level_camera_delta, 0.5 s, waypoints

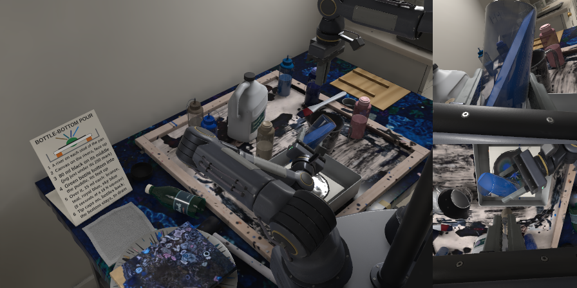R 294 647 1050, 0 100 0, -69 0 -72, 7. L 298 869 1060, 32 0 95, 80 54 -27, 57. Base. Camera 1854, 0 64 76, 100 0 0

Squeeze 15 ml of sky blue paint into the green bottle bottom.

R500500500499500500493 L500500500480500439498 B500500500
